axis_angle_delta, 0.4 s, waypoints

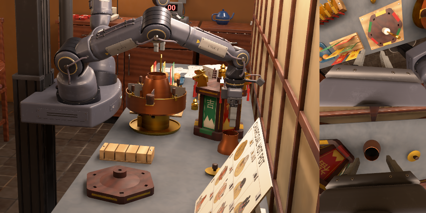R 622 -160 122, 0 0 -100, 3 -100 0, 80. L 285 409 261, 0 0 -100, -41 -91 0, 44. Base. Camera 560 -1842 651, -11 95 -28, 99 13 4

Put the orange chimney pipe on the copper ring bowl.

right position: 0.0 0.3 -5.8; rotation: 0.43 -0.44 0.79 0.7
left position: 0.0 0.0 0.0
base: 0.0 0.0 0.0
